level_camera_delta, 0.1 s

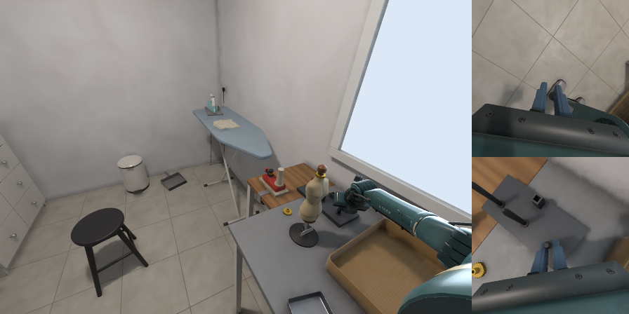R 444 588 573, 12 87 47, 97 0 -26, 11. L -342 965 -173, -6 98 21, 66 -12 75, 15. Base. Camera 1451, 0 51 86, 100 0 0

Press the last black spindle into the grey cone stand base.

R501517499498500500489 L500499501500500500500 B500500500
